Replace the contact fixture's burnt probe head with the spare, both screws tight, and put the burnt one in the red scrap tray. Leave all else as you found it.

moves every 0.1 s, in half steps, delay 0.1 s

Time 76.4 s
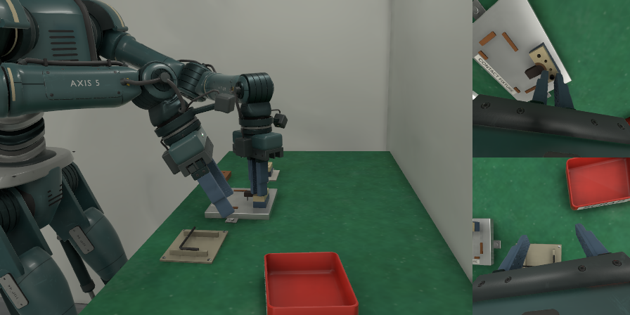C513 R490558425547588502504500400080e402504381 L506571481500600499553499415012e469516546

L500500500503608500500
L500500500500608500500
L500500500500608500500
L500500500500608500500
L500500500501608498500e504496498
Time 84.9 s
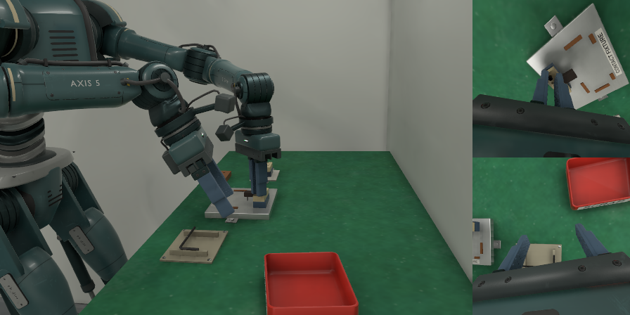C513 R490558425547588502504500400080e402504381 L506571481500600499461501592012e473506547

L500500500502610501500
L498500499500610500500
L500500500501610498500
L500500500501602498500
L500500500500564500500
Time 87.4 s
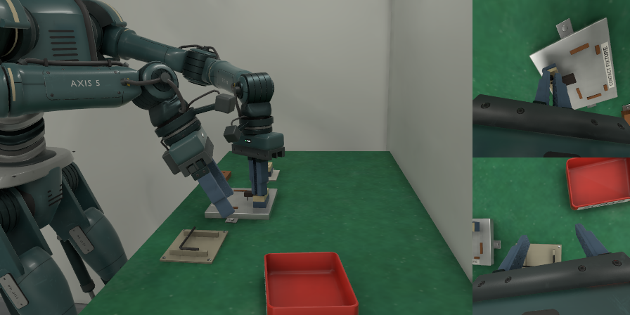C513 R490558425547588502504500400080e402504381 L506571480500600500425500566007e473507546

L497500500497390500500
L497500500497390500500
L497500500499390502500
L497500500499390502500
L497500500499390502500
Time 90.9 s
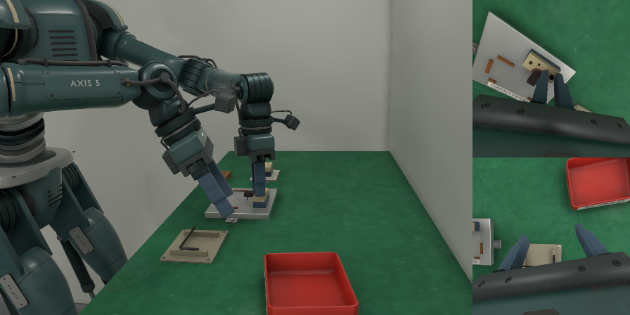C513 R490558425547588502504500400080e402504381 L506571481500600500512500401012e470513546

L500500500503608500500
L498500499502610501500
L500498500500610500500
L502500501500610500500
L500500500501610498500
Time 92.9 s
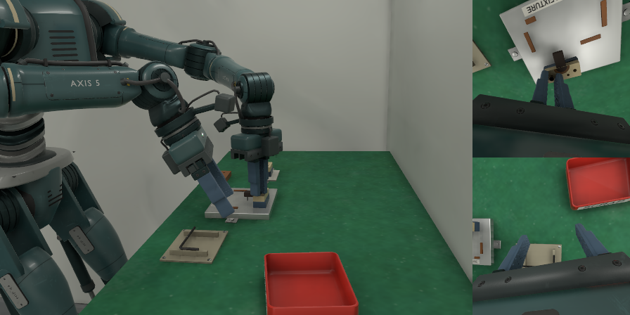C513 R490558425547588502504500400080e402504381 L506570480500600500576500565012e474503546

L500500500500504500500
hold
L500500500500500500488
hold
hold
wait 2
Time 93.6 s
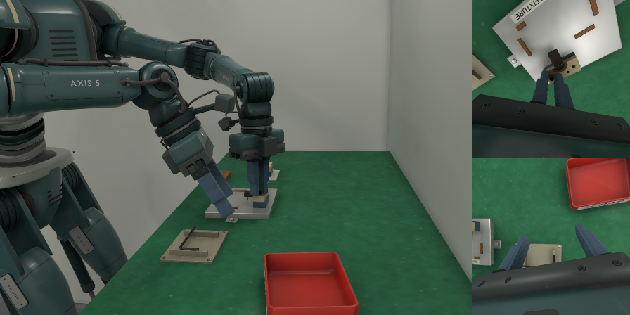C513 R490558425547588502504500400080e402504381 L506570481500600500579500561008e474503546

hold
L498500499500492500500
L498500499500454500500
L498500499500414500500e496510502
L498500499497396500500
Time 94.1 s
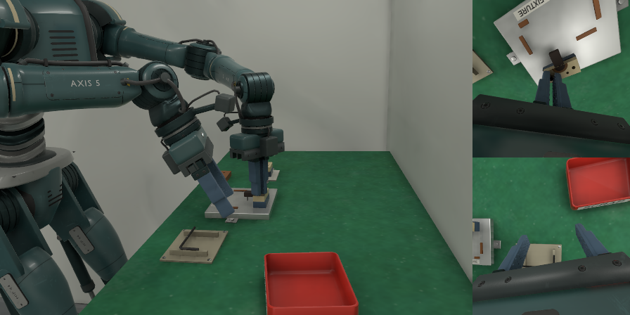C513 R490558425547588502504500400080e402504381 L506570481500600500563500578007e474504546

L498500499497390500500
L500500500499390502500
L500500500499390502500
L500500500500390500500
L499500502498390499500
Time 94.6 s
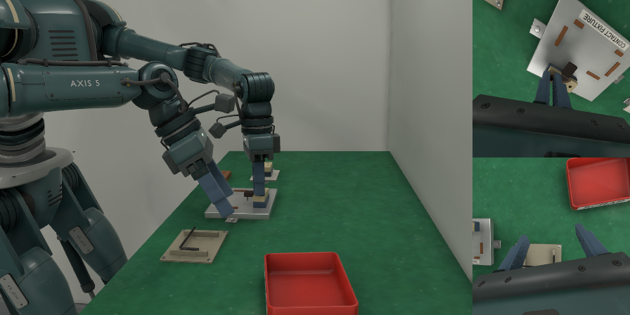C513 R490558425547588502504500400080e402504381 L506570480500600500477500597007e473505546

L499500502498392499500
L499500502499390502500
L499500502499390502500
L499500502499390502500e494516501
L498500503499390502500
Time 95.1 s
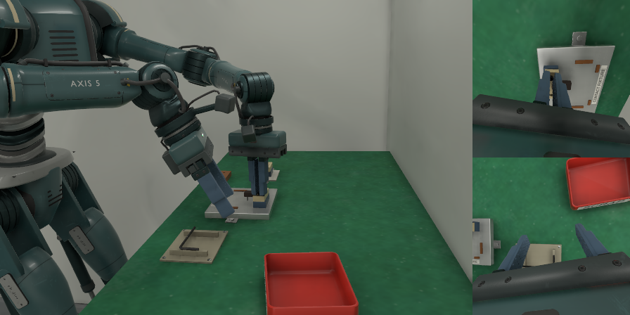C513 R490558425547588502504500400080e402504381 L506570480500600499405500531007e473507546

L498500503499390502500
L498500503499392502500
L498500503499390502500
L496500502500390503500
L496500502500390503500
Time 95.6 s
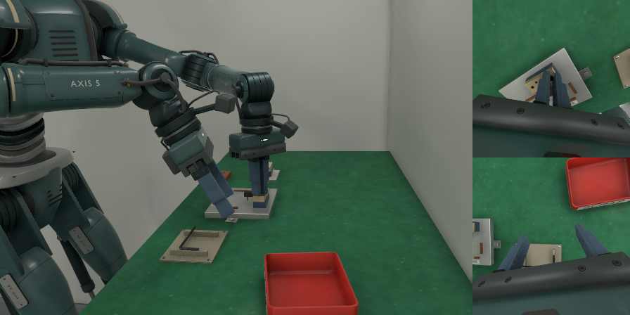C513 R490558425547588502504500400080e402504381 L507571480501600499424500435007e472510547

L496500502499390502500
L496500502499390502500
L496500502500390503500
L496500502500390503500
L496500502499390502500
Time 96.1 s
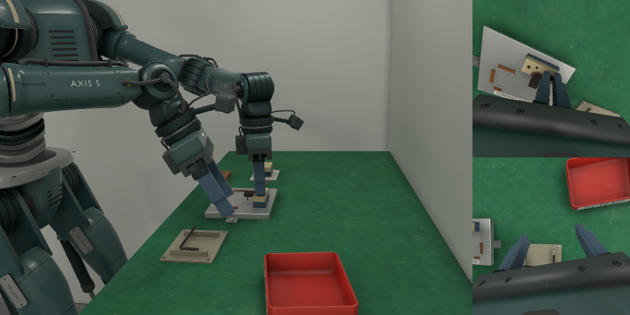C513 R490558425547588502504500400080e402504381 L507571481500600499516499401007e470513546

L494500501499390502500e490520497
L496500499499392502500
L496500499499392502500
L497500500499390502500
L497500500499398502510
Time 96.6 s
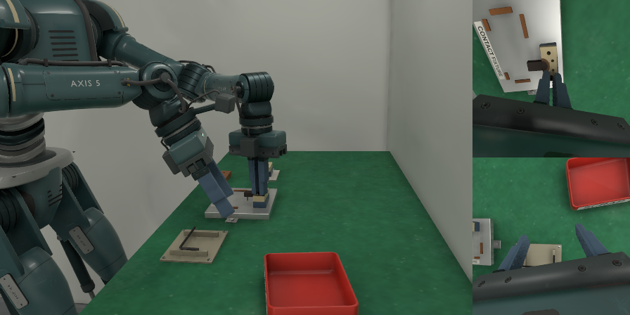C513 R490558425547588502504500400080e402504381 L506571481501600500596499472007e468518545

L497500500499436502505
L498500499499484502500
L500500500500540500500
L500500500500584500500
L500500500500604500500
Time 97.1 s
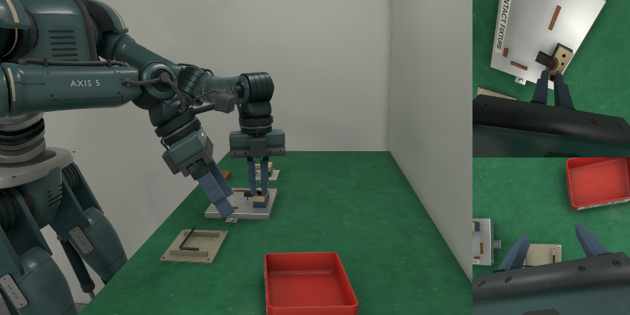C513 R490558425547588502504500400080e402504381 L506571481500600500600500497012e467518545

L500500500501606498500
L500500500501606498500
L500500500501606498500
L500500500500608500500
L500500500502608501500e503492500
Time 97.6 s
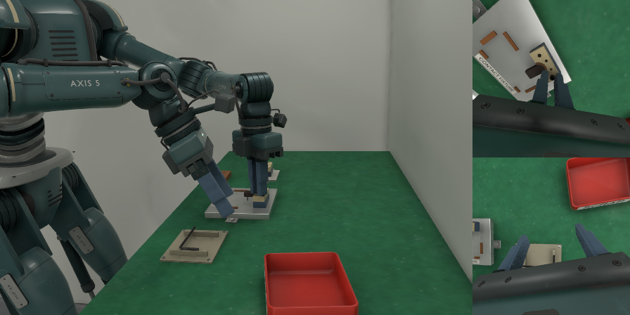C513 R490558425547588502504500400080e402504381 L506571481500600500553499416012e470514546

L502500501503606500500
L501500498501606498500
L500500500500608500500
L500500500500608500500
L500500500500606500500
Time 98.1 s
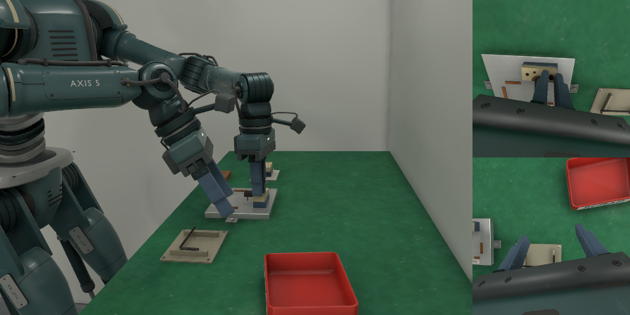C513 R490558425547588502504500400080e402504381 L506571481500600500458500409012e471512546

L500500500501606498500
L500500500503608500500
L500500500503608500500
L500500500500606500500e503494502
L500500500500606500500
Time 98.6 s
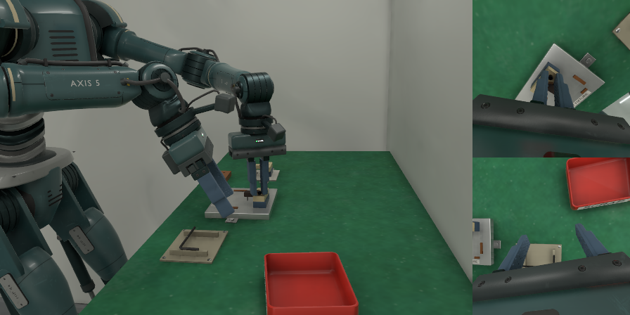C513 R490558425547588502504500400080e402504381 L506571481500600500401500486012e472508546

L500500500502606501500
L500498500502608501500
L500500500500608500500
L500500500501600498500
L500500500500562500500
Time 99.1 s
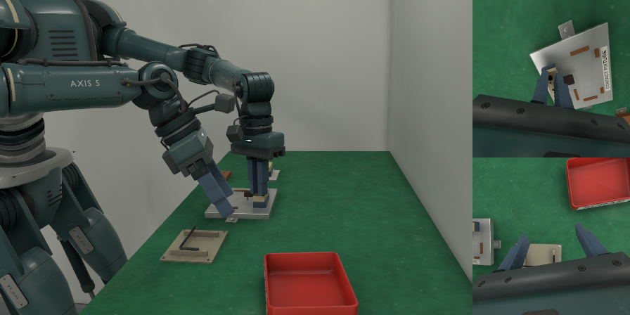C513 R490558425547588502504500400080e402504381 L506571481500600499442500582012e473505547

L500500500500522500500
hold
hold
L500500500500500500488
hold
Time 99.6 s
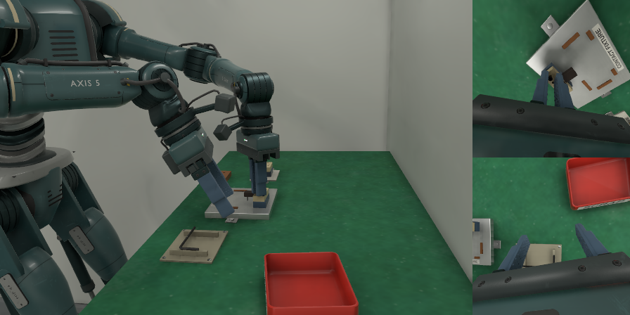C513 R490558425547588502504500400080e402504381 L506571481500600500458500591012e473505547

hold
L499500502
L499500502500492500500
L499500502500456500500
L499500502499418502500e497512500
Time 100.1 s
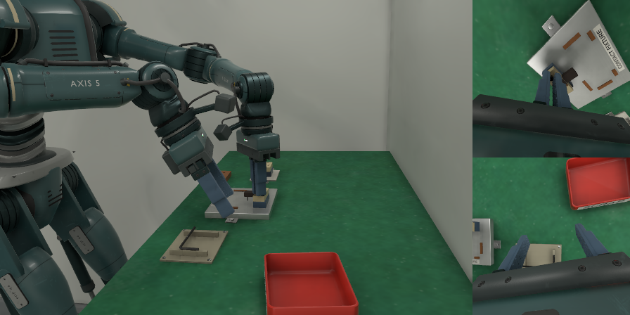C513 R490558425547588502504500400080e402504381 L506571480500600499456501590007e473505547

L499500502499400502500
L499500502499394502500
L499500502500396500500
L498500503499396502500
L498500503499396502500
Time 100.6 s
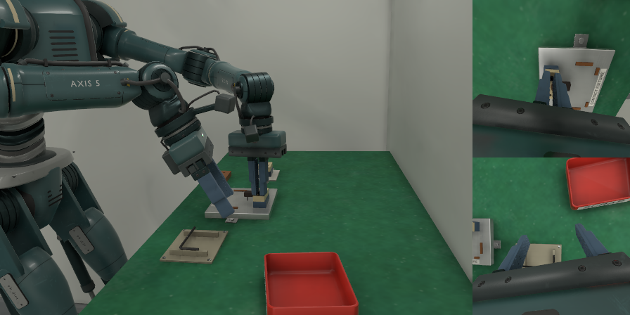C513 R490558425547588502504500400080e402504381 L506571480500600499403501526007e473508547

L498500503500394503500
L498500503500394503500
L498500503499394502500
L496500502499396502500e494518498
L496500502500396503500
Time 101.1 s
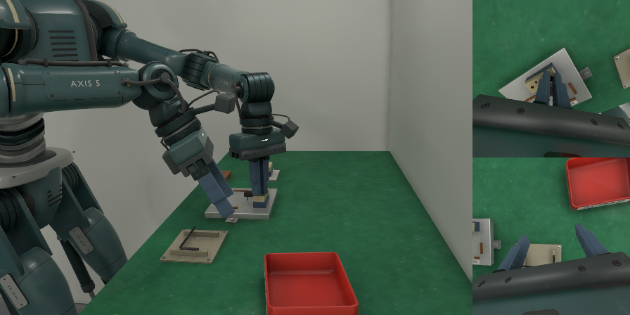C513 R490558425547588502504500400080e402504381 L507571480500600499424500435007e472510547

L496500502500396503500
L496498502499394502500
L496498502499394502500
L496498502499394502500
L496498502499394502500
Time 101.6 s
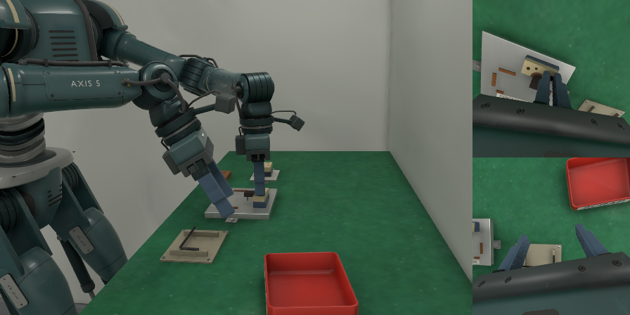C513 R490558425547588502504500400080e402504381 L507571481501600499509499400007e470513546

L496496502499396502500
L497496500499396502500
L497496500499396502500
L497496500499396502500
L497494500499402502500
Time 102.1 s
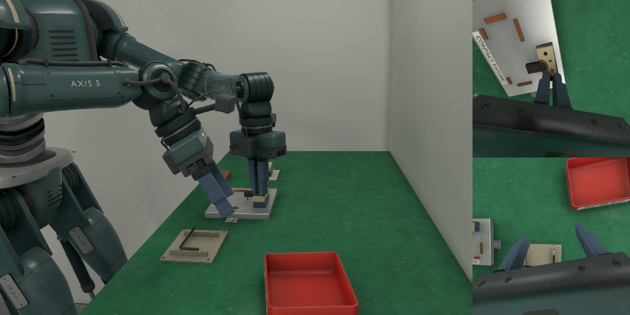C513 R490558425547588502504500400080e402504381 L506571481501600500587499451007e469516546

L498498499499438502500
hold
hold
hold
L500498500
L500492500
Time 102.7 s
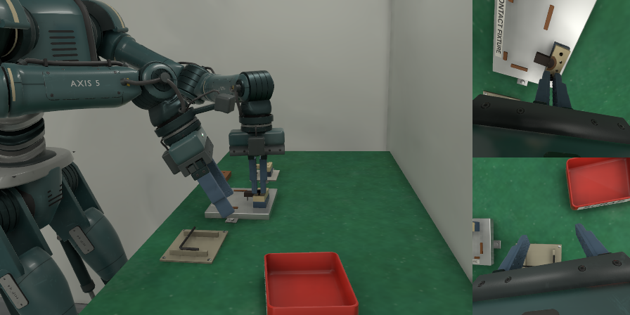C513 R490558425547588502504500400080e402504381 L506570481500600499600500495007e468518545

L499484502
L500480503
L499478507500502500500
L496478515500506500500
L489480534500516500500
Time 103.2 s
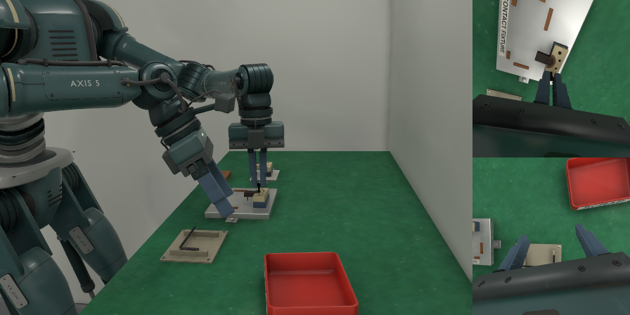C513 R490558425547588502504500400080e402504381 L506565482500600499600500494007e469516547

R500500503 L484484556502528501500
R502496514500502500500 L479490570502534501500e503518574
R505494532500504500500 L478492574500536503500e500516578
R510490559500506500500 L478494574500536503500e497512579
R514490582499508502500 L478498574502536501500
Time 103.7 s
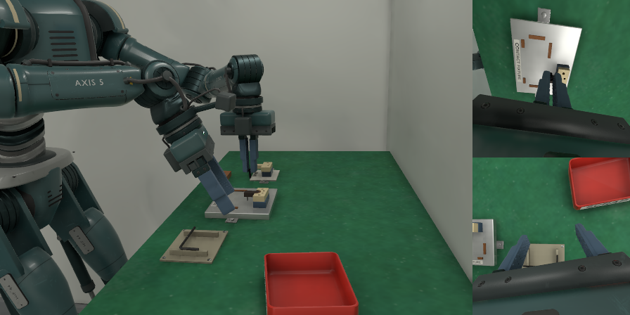C513 R490557428547588501502500400080e404505382 L501562496500600499595500470007e470519563

R516494594500508503500 L478502574500536500500
R518498598500508500500 L478504577500536500500
R518504598500510500500 L479504575502536501500
R516506599500510500500 L478504574502536501500
R516510596500510500500 L478506574502536501500
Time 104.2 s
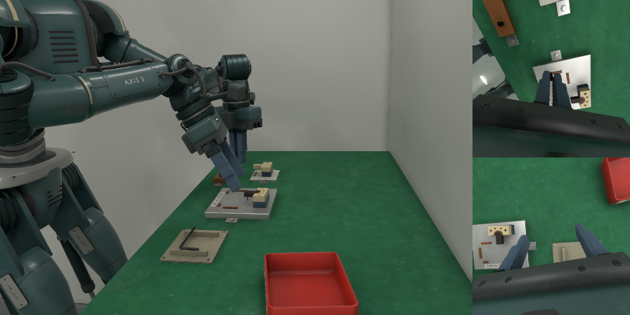C513 R495556453547588497494500400080e423512395 L495562517500600500580500440007e467520584

R516516596500510500500 L477508576502536501500
R517522595500510500500 L478512574502536501500
R517526589500508500500 L478516574500536500500
R513528571500506500500 L479516575500536500500
R511526551501504498500 L479518572500536500500
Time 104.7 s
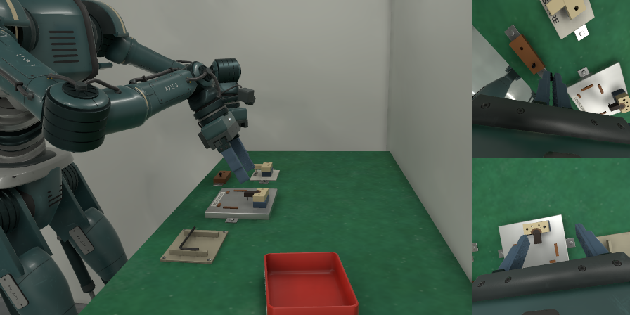C513 R499562480546588492485499401080e440520419 L488565539500600500552500415007e457517608

R510520526 L482520559500530500500
R511516509500502500500 L486520545502522501500
R507512501 L493518528502512501500
R503508500 L497516510500506500500
L500510503500502500500
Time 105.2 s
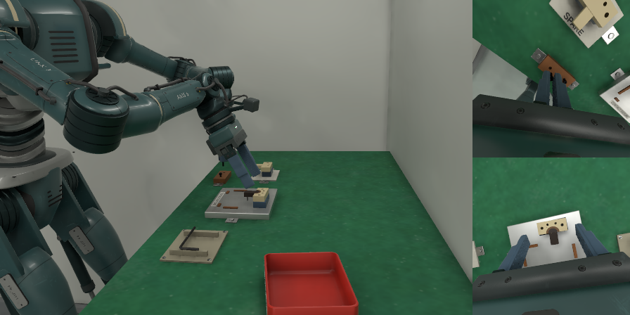C513 R502566485546588491483499402080e442521423 L484570551499600501533501406007e451515617

L500506500
hold
hold
hold
L501506498
L503512500
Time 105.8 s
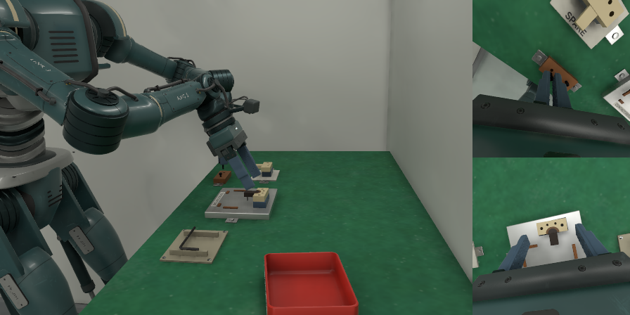C513 R502566485546588491483499402080e442521423 L484571551499600501533501405007e451515617

L503514500
L501514498
L500514500
L500514500
L500510500
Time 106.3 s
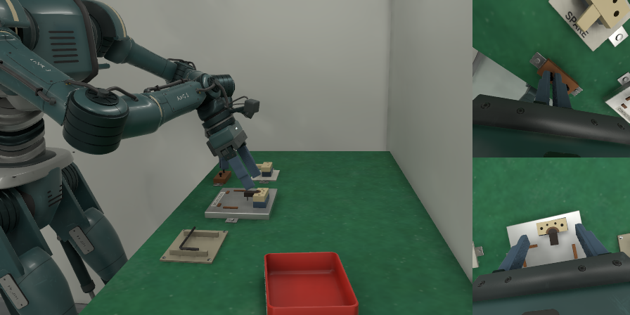C513 R502566485546588491483499402080e442521423 L485575551499600501533501405007e450516616

hold
L500502500
hold
hold
R503504500500500500488 L500500500500500500510
R503508500 L500500500500500500509
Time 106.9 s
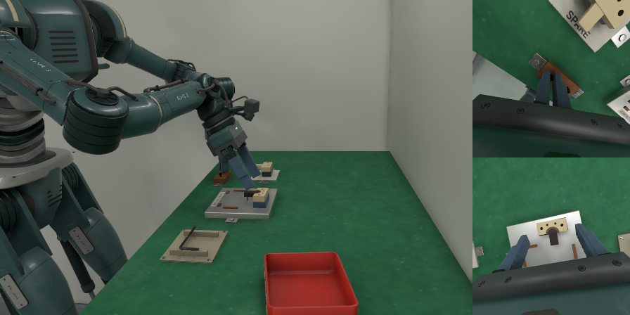C513 R502566485546588491483499402080e442521423 L485576551499600501533501405007e450517616

R506514499500504500500
R508518496 L500498500
R510520497500504500500 L500492500
R510518497500504500500 L503484500498500499540
R508516499 L512474501499506494540
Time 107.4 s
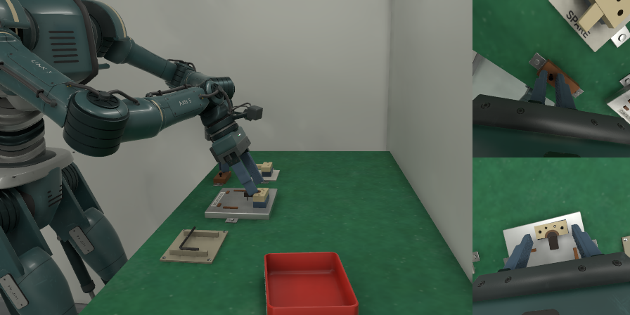C513 R504571485546588490480499402068e441523425 L485575551500600501533501405016e450516616

R507514498 L522466502501512488540
R504510498 L532464502502520481540
R503506500500500500460 L540466501502524478540
R502502501500500500460 L544472502500526477536
R500500500500500500460 L544480502501526476500
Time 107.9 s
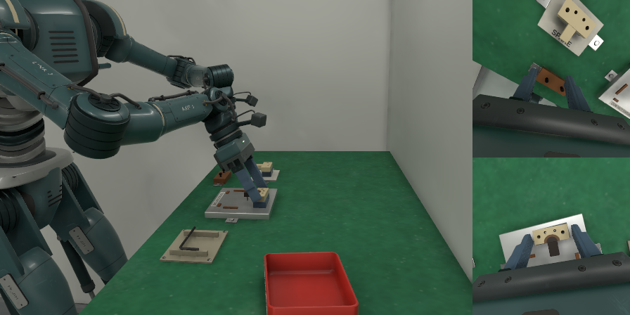C513 R505573484546588490479499402062e441523425 L491567551512599501519498402053e451513617

R500500500500500500490 L543484500501526476500
R500500500500500500490 L543488500501526476500
R500500500500500500490 L543496500501526476500
L541504499501526476500
L534510499500520480500
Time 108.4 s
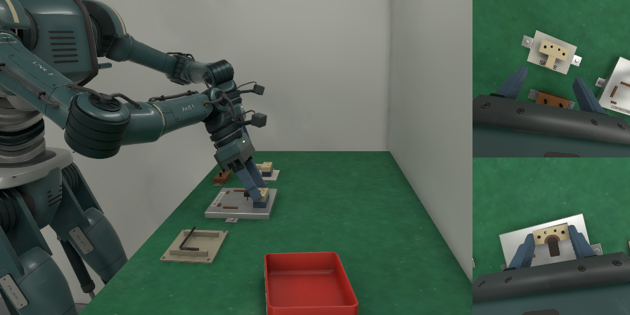C513 R505573484546588490479499402057e441523426 L504563552535593496492498400080e450511620

L526514500500514487500
L518516499501508493500
L511514499
L507512498
L504508498498500499500
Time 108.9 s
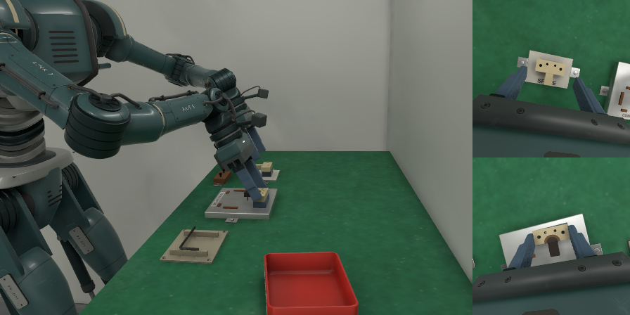C513 R505573484546588490479499402057e441523426 L510567552543590493482500402080e449512620

hold
L500500500500500500500
hold
L500500500
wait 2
R500498500 L502502501500500500489
R500494500 L503506500
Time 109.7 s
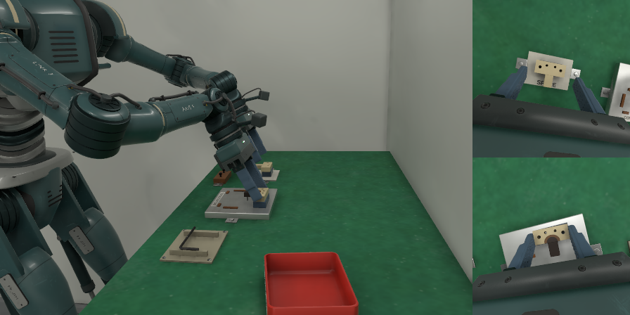C513 R505573484546588490479499402057e441523426 L510568552543590492482500402080e449512620

R500490500 L506514499500498500500
R500484500 L508518499
R501476496 L510518500500498500500
R502468484500502500500 L510518500500498500500
R507462455500504503500 L508516499500498500500
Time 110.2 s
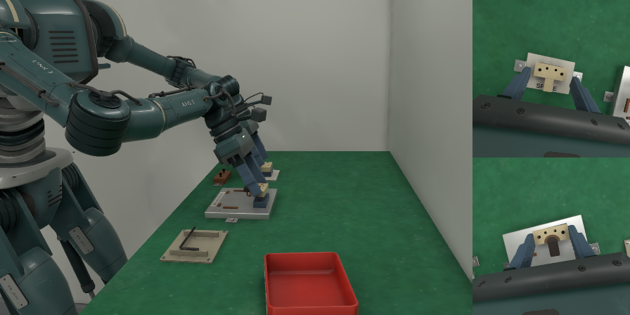C513 R505569484546588490479499402057e442521424 L512572552543590493484500401069e450514618

R512462423503508505500 L507514498
R514464404503510505500 L504510498
R514466397503510505500 L503506500500500500460
R514472394502510507500 L502502501500500500460
R515480393502510507500 L500502500500500500460
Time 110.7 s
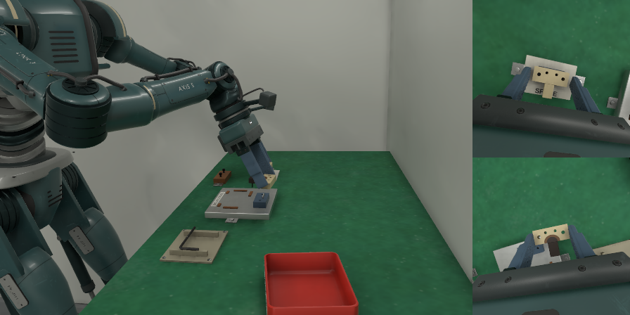C513 R508560464542590488472501404057e438516412 L514574551543590493484500401064e450515617

R516488395501510506500 L500500500500500500490
R515492393501510506500 L500500500500500500490
R515494393503510505500 L500500500500500500490
R514494394503510505500
R515498393501510506500
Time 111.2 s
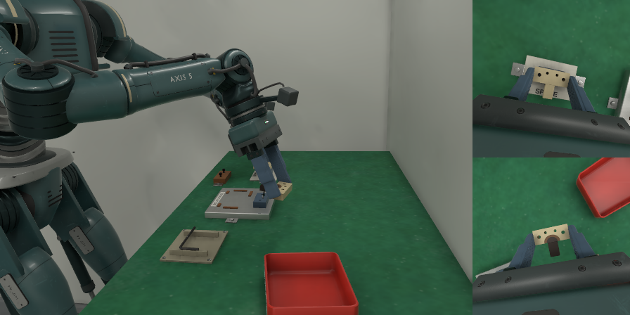C513 R513557432534593487463501407057e430510399 L514574551543590493484500401057e450516617

R515506393501510506500
R514514394503510505500
R513520396503510505500
R512526403501510506500
R512528413501510506500
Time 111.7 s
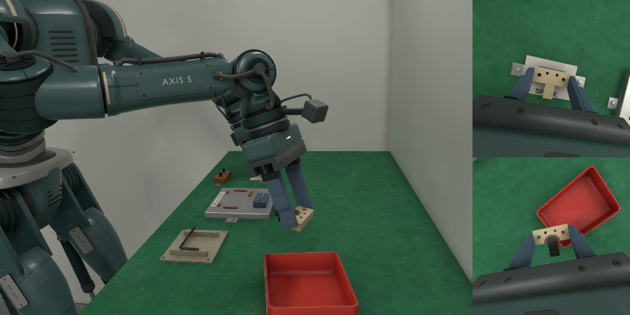C513 R517559407528595487455501411057e428508397 L514574551543590493484500401057e450516617

R508526441
R505524468
R501520488
R501512498500502500500
R500506500
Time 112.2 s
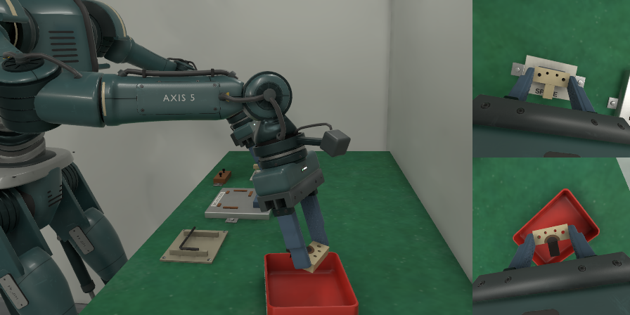C513 R519566392525596486451500413057e430509399 L514574551543590493484500401057e450516617

hold
hold
hold
R499504502 L499498502
R499510502 L499494502
R498518499 L500490500
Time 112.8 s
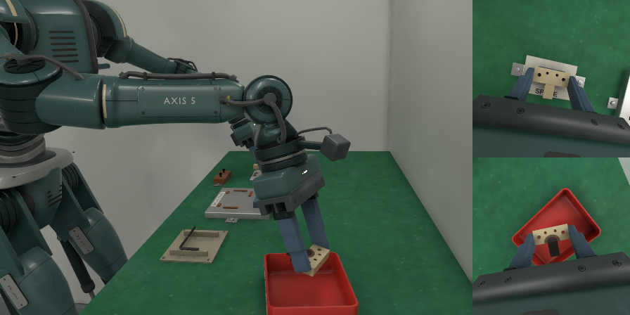C513 R519567393525596486450500413057e430509399 L514574551543590493484500401057e450515617

R498524499 L501484498
R500530500 L501476496
R498532499 L497468488
R498530499 L489462456
R498526499 L480462421e539504454
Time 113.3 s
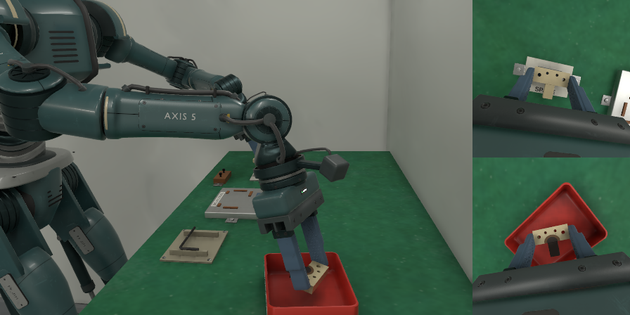C513 R519574392525596486450500413057e430512400 L514569550543590493484500401057e451514617

R500520497 L477466403500502500500
R500512500 L475474399
R499508502 L474484396500502500500
R500504500500500500511 L474488393500502500500
L474494396500502500500
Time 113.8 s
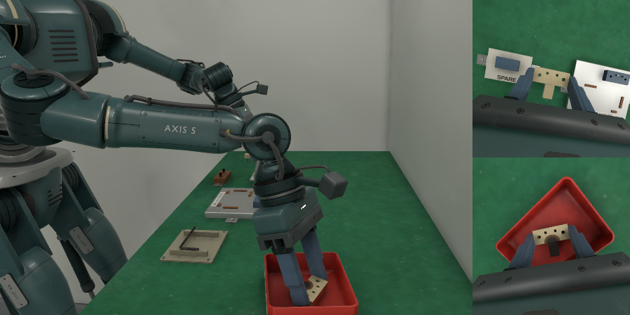C513 R518578392525596486450500413057e430513402 L508562525543590492483500401057e462518600

R500500500 L473500398500504500500
L474508396
R500500500 L475516399498502499500
R500494500 L477522413
R499482502 L482522432
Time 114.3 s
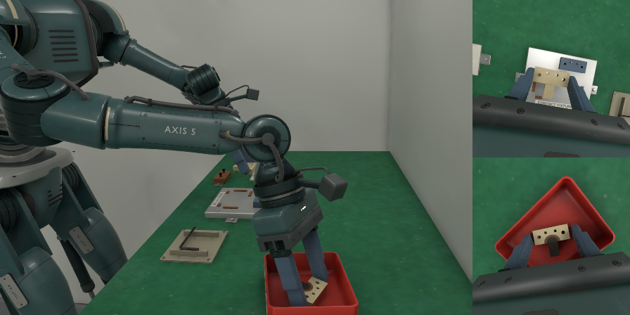C513 R518579392525596486450500413068e430513402 L500564495543590492481500402057e468523570

R499466502 L490520461
R499456502 L497516485
R496450502 L500512497
R496450502 L498508499500502500500
R497464500
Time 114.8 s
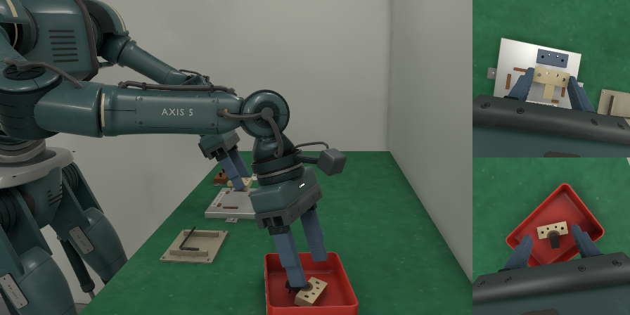C513 R518568393525596486450500413068e429509398 L499568487543590491481500402057e467525566

R500478500 L500502500
R502490501
hold
hold
R500500500 L504500501
